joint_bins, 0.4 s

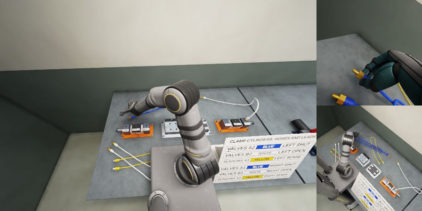R joints -21 34 24 113 63 -24 -39, 450 331 907, 6 26 -96, 98 16 11, 9, tips 13 27 104, 19 48 105, 5 48 105. Torso joints 581. Base. Camera 13 155 1543, 59 -3 -81, -6 -100 0

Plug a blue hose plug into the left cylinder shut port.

112 106 132 125 225 88 18 0 128 130 127 128 127 128 128 127 128 128 128 128 128
